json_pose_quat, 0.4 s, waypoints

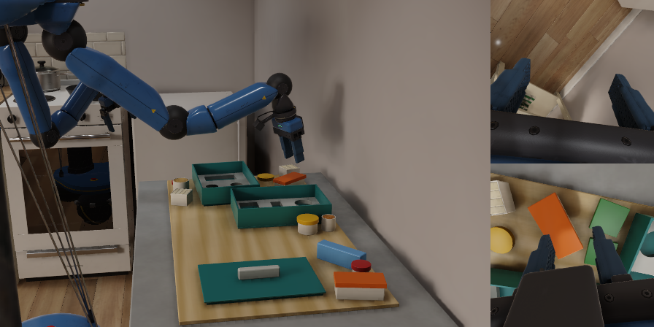R 655 -487 124, 24 -4 -97, -16 -99 0, 48. L 496 299 118, 35 7 -93, 93 4 36, 94. Base. Camera -576 -1782 627, 60 75 -28, 78 -63 -1
{"right": {"position": [0.655, -0.487, 0.124], "rotation": [0.010, 0.989, -0.079, 0.124], "gripper": 0.048}, "left": {"position": [0.496, 0.299, 0.118], "rotation": [0.104, 0.677, 0.713, 0.150], "gripper": 0.094}, "base": [0.000, 0.000, 0.000]}

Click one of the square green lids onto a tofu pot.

{"right": {"position": [0.653, -0.534, 0.114], "rotation": [0.027, 0.967, -0.225, 0.120], "gripper": 0.034}}
